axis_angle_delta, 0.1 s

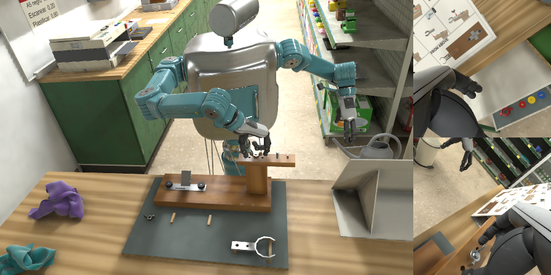R 547 19 205, 0 -1 -100, 3 100 -1, 27, tips 15 17 125, 15 76 126, 7 43 74. L 330 388 82, -13 0 -99, -99 0 13, 96, tips 15 12 123, 21 -106 124, 4 -106 125. Base. Camera 1286 -90 812, -81 -4 -58, 5 99 -13

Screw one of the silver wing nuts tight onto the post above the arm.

right position: 0.0 0.0 0.0; rotation: 0.02 -0.09 1.00 28.1; gripper: 1.5; thumb: 0.0 1.0 0.0; index: 0.0 -1.1 0.0; middle: 0.0 0.0 -0.1
left position: 0.0 0.0 0.0
